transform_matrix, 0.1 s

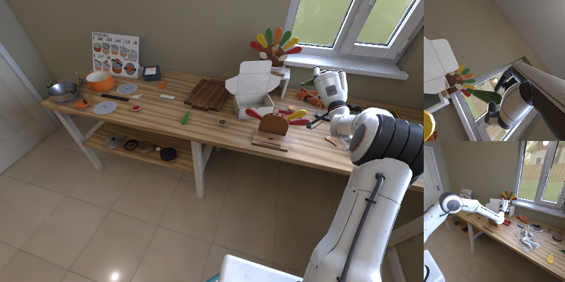R 952 -70 1140, 96 -5 -28, 27 51 82, 20, tips 24 37 155, 24 92 157, 9 64 89, -15 61 79, -31 59 72. Base. Camera 20 178 1599, 66 19 -72, 28 -96 0
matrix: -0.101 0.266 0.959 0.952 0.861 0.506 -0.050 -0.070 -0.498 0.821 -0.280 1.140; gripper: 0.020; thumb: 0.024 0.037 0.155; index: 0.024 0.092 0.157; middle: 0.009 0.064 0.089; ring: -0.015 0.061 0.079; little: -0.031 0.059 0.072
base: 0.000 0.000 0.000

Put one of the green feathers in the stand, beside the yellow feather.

matrix: -0.214 0.214 0.953 0.941 0.779 0.626 0.034 -0.050 -0.589 0.750 -0.301 1.133; gripper: 0.005; thumb: 0.025 0.053 0.149; index: 0.026 0.078 0.151; middle: 0.009 0.063 0.089; little: -0.030 0.059 0.072
